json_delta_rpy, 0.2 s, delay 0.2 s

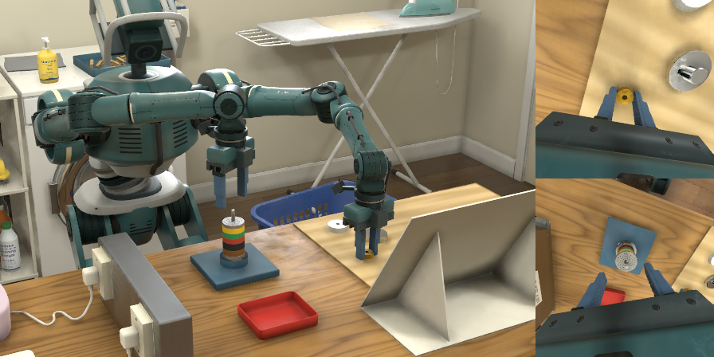R 502 37 177, 0 -1 -100, -50 87 -1, 66. L 595 324 22, -1 0 -100, -17 99 0, 28. Base. Camera 2027 -637 902, -83 41 -38, 45 89 0

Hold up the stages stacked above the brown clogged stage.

{"left": {"grip": 0.43}}
